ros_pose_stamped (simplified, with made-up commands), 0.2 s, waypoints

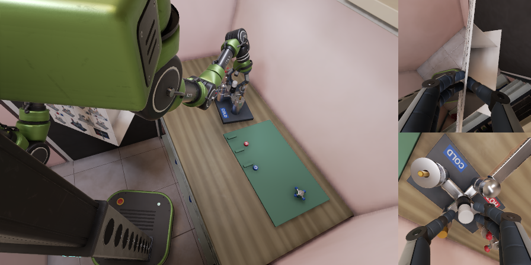R 622 -532 998, 4 7 -100, 38 92 8, 32, tips 0 -25 145, 12 23 146, -12 24 146. L 406 223 1072, -4 29 -96, 94 -32 -13, 0, tips 0 7 144, 12 -6 146, -12 -7 146. Base. Camera -175 -321 1671, 56 -4 -82, 5 -100 8
right_pose: {position: {x: 0.6217, y: -0.5320, z: 0.9976}, orientation: {x: 0.194, y: 0.980, z: 0.039, w: 0.014}}
right_gripper: {position: 0.0317}
right_thumb: {thumb_x: 0.0000, thumb_y: -0.0251, thumb_z: 0.1449}
right_index: {index_x: 0.0115, index_y: 0.0235, index_z: 0.1460}
right_middle: {middle_x: -0.0115, middle_y: 0.0239, middle_z: 0.1462}
left_pose: {position: {x: 0.4056, y: 0.2230, z: 1.0722}, orientation: {x: -0.811, y: -0.567, z: -0.068, w: 0.129}}
left_gripper: {position: 0.0000}
left_thumb: {thumb_x: 0.0000, thumb_y: 0.0072, thumb_z: 0.1444}
left_index: {index_x: 0.0115, index_y: -0.0062, index_z: 0.1456}
left_middle: {middle_x: -0.0115, middle_y: -0.0069, middle_z: 0.1458}
base: {forward: 0.0000, left: 0.0000, turn_left: 0.000}

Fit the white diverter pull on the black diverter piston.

right_pose: {position: {x: 0.6211, y: -0.5337, z: 1.0185}, orientation: {x: 0.193, y: 0.980, z: 0.035, w: 0.018}}
right_gripper: {position: 0.0349}
right_thumb: {thumb_x: 0.0000, thumb_y: -0.0276, thumb_z: 0.1453}
right_index: {index_x: 0.0115, index_y: 0.0266, index_z: 0.1465}
right_middle: {middle_x: -0.0115, middle_y: 0.0266, middle_z: 0.1461}
left_pose: {position: {x: 0.4057, y: 0.2234, z: 1.0731}, orientation: {x: -0.811, y: -0.566, z: -0.071, w: 0.129}}
left_thumb: {thumb_x: 0.0000, thumb_y: -0.0173, thumb_z: 0.1299}
left_index: {index_x: 0.0115, index_y: 0.0159, index_z: 0.1325}
left_middle: {middle_x: -0.0115, middle_y: 0.0166, middle_z: 0.1324}
base: {forward: 0.0000, left: 0.0003, turn_left: 0.000}
